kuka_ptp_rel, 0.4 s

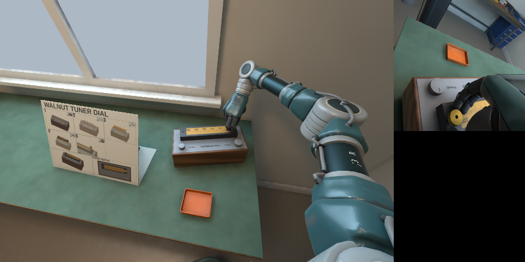R joints 82 46 -85 55 117 -104 -117, 552 -301 954, 0 -1 -100, -63 77 -1, 28, tips 15 27 123, 23 71 125, 6 69 125, -10 43 56, -22 41 51. Torso joints 710. Base. Camera 132 -24 1431, 66 -17 -73, -26 -97 0

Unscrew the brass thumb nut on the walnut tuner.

PTP_REL {A1 -3.59, A2 15.99, A3 1.77, A4 21.85, A5 0.15, A6 31.63, A7 43.66}
GRIP(29.6)
SET_thumb({thumb_x -0.1, thumb_y -1.6, thumb_z 1.0})
SET_middle({middle_x 1.0, middle_y -0.8, middle_z 0.0})
SET_ring({ring_x 0.1, ring_y -1.7, ring_z 6.0})
SET_little({little_x -0.7, little_y -1.2, little_z 4.3})
SET_torso({t1 1.2})
